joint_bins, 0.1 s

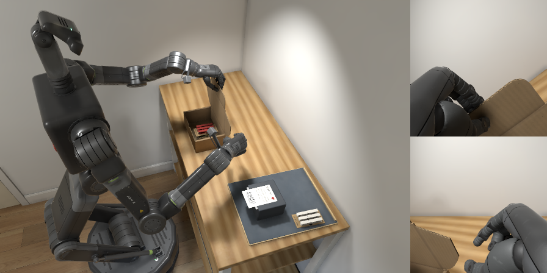R joints 12 19 8 111 55 -63 29, 511 -204 186, 27 78 -57, 96 -21 17, 12, tips 15 28 125, 15 65 126, 6 44 74, -10 40 66, -22 39 59. L joints 59 16 -48 102 21 -78 39, 571 1 277, 37 -12 -92, -87 30 -39, 1, tips 15 -37 124, 21 -52 125, 4 -52 124, -13 -50 122, -29 -52 110. Torso joints 349. Base. Camera 22 -883 1048, 33 61 -72, 87 -49 -1

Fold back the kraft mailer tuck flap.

128 128 128 128 128 128 128 30 128 128 128 128 128 128 128 128 128 128 128 128 128 128 128 118 133 126 140 111 137 134 0 129 127 127 128 128 128 128 128 127 129 130 127 129 128 128 128 128 128 128
